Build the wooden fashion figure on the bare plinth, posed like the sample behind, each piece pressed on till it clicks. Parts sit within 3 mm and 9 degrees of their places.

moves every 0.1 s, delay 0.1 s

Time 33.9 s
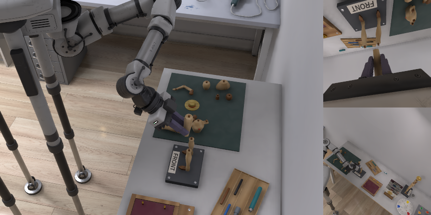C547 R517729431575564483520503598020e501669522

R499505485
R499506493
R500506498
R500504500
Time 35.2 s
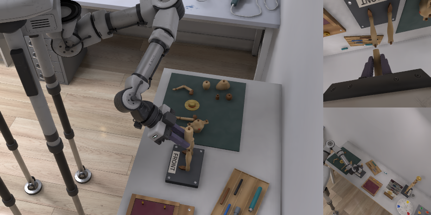C547 R518733425577562483520502598020e502671517

R502503499
R501504500
R500504500
R500505500
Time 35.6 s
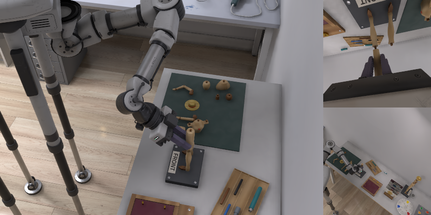C547 R519734425577562483520502598020e503672517

R500505500
R500506500
R500506500
hold
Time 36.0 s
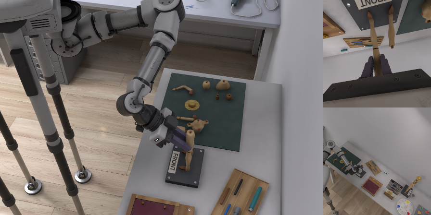C547 R519737425577562483520502598020e503673516

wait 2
R500503500
R500505500
R500506500
R500508500
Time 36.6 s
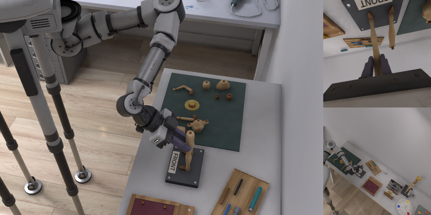C547 R519737425577561482520503598020e503673516

hold
hold
R500504500
R500501500
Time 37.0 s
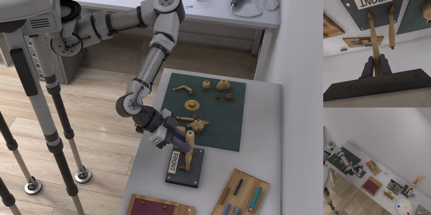C547 R519737425577561483520502598020e503673516

R500499500
R500498500
hold
hold
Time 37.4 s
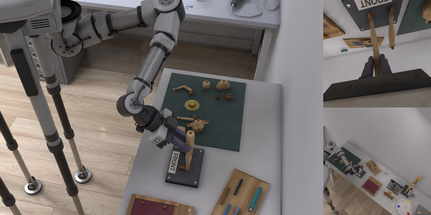C547 R519737425576562483520502598020e503673516

R500498500500500499520
hold
hold
hold
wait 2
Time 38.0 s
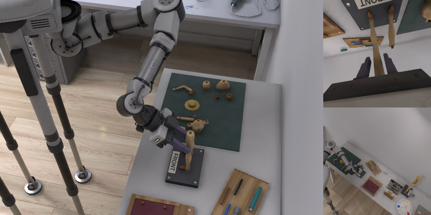C547 R519736425577562483520502598040e503672516

hold
hold
R495498501500500501500
R490496503
R482490506500500502500
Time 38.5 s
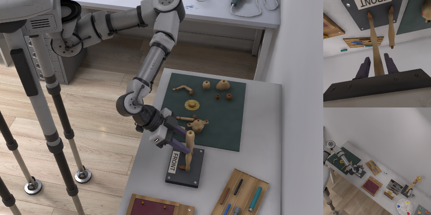C547 R518736425576562483520502598040e503672516

R476488511502500504500
R474496521505501513500e497498519
R477509530509501524500e498507532
R483518535511501530500e497512538
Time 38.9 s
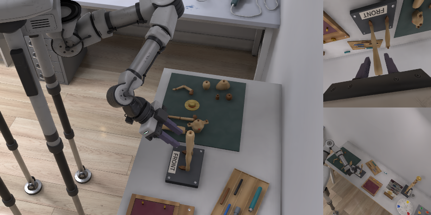C547 R508733432568572485521500598040e501671524

R487520534511502532500e496515536
R492520533511502533500e497521533
R496518533510502533500e497524528
R500518532510502532500e498524522
